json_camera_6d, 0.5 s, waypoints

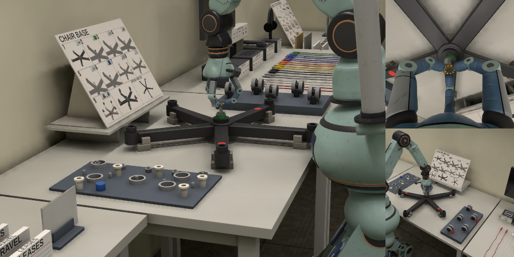R 84 -68 1923, 6 96 28, -100 7 -3, 20, tips 0 -18 132, 15 8 131, -16 9 131. Base. Camera 582, -2 -96 -28
{"arm": {"position": [0.084, -0.068, 1.923], "rotation": [0.054, 0.281, -0.958, -0.997, 0.074, -0.034], "gripper": 0.020, "thumb": [0.000, -0.018, 0.132], "index": [0.015, 0.008, 0.131], "middle": [-0.016, 0.009, 0.131]}, "base": [0.000, 0.000, 0.000]}

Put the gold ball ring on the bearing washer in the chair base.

{"arm": {"position": [0.084, -0.049, 1.929], "rotation": [0.054, 0.281, -0.958, -0.997, 0.074, -0.034], "gripper": 0.005, "thumb": [0.000, -0.010, 0.126], "index": [0.005, 0.002, 0.124], "middle": [-0.005, 0.002, 0.123]}, "base": [0.000, 0.000, 0.000]}
